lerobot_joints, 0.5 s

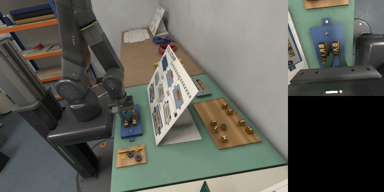R joints 6 30 136 0 14 83, 258 -87 37, 0 0 -100, -100 0 0, 17. Torso joints 444. Base. Camera 370 -568 541, -1 78 -62, 98 -10 -14
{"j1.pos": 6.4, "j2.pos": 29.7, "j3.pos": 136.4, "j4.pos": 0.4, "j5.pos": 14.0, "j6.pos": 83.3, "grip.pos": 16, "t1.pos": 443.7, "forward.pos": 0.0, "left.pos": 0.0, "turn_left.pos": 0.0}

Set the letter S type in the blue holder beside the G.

{"j1.pos": 6.5, "j2.pos": 27.4, "j3.pos": 136.1, "j4.pos": -0.1, "j5.pos": 16.6, "j6.pos": 83.7, "grip.pos": 29, "t1.pos": 443.8, "forward.pos": 0.0, "left.pos": -0.1, "turn_left.pos": 0.0}
